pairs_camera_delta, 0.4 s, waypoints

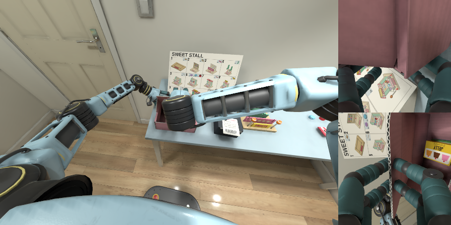R 44 -57 467, 10 -26 96, -7 96 27, 0, tips 19 -8 130, 19 4 130, -19 5 130, -19 -8 131. L -10 -60 703, 77 44 47, -63 37 68, 40, tips 19 28 131, 19 -28 131, -19 -28 131, -19 28 131. Base. Head 12 51. Camera 1310, 0 -63 -78

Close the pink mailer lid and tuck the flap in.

R: position x=+0 y=+1 z=+2 rotation rx=+16.0 ry=+1.4 rz=-1.1 thumb thumb_x=+0 thumb_y=+21 thumb_z=-12 index index_x=+0 index_y=-32 index_z=-24 middle middle_x=+0 middle_y=-31 middle_z=-23 ring ring_x=+0 ring_y=+34 ring_z=-24 | L: position x=+0 y=+0 z=+0 rotation rx=+0.4 ry=-0.5 rz=+0.0 grip=-1 thumb thumb_x=+0 thumb_y=+1 thumb_z=+0 index index_x=+0 index_y=+1 index_z=+0 middle middle_x=+0 middle_y=+0 middle_z=+0 ring ring_x=+0 ring_y=+0 ring_z=+0 | base forward=+0 left=+0 turn_left=+0.0 | head pan=-0.1 tilt=+0.0
